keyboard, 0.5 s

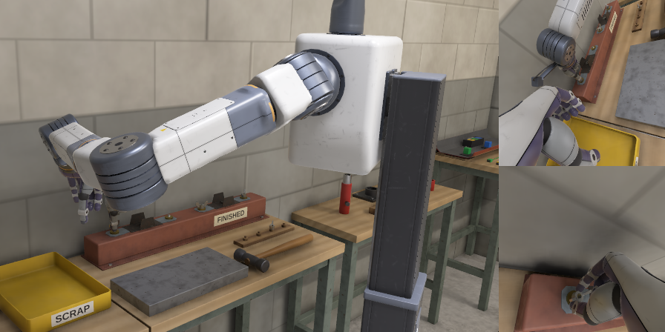R -356 571 1425, 0 100 0, -31 0 95, 5, tips 15 31 125, 16 59 126, 7 44 67, -10 41 60, -22 41 54. L -341 432 1149, 0 100 0, -2 0 -100, 64, tips 15 -8 124, 21 -86 126, 4 -86 126, -13 -86 122, -28 -88 109. Base. Camera 669, 1 26 97, 100 -5 0

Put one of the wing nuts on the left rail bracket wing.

R> d7 f1 s3 i3 q9 j2 z27 thumb 0 -23 1 index -1 29 -1 middle 0 0 3 ring 0 0 2 little 0 0 2
